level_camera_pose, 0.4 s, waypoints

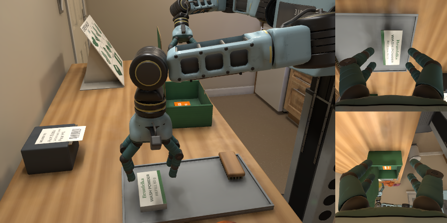R 61 303 1103, 5 82 -57, 100 0 8, 78, tips 19 -47 131, 19 47 132, -19 47 132, -19 -47 131. L -42 366 475, -3 100 -1, -99 -3 -16, 69, tips 19 42 131, 19 -43 131, -19 -43 131, -19 43 131. Base. Camera 1322, -1 44 90, 100 2 0
R515576526505582443600500508078t500500500i500500500m500500500r500500500 L490592369497600499401497484069t500500500i500500500m500500500r500500500 B500500500

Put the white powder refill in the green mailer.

L489605369497600499401497484074t500503500i500497500m500498500r500503500
